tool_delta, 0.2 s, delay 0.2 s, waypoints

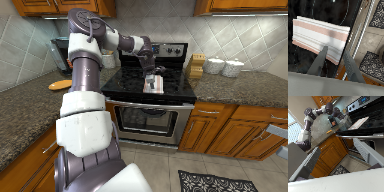R 335 228 137, -72 7 69, 68 25 69, 104. L 65 338 626, 22 89 41, -9 44 -89, 47. Camera 1332, 0 57 82, 100 0 0

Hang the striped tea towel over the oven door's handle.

R500500500500500500500 L494509529
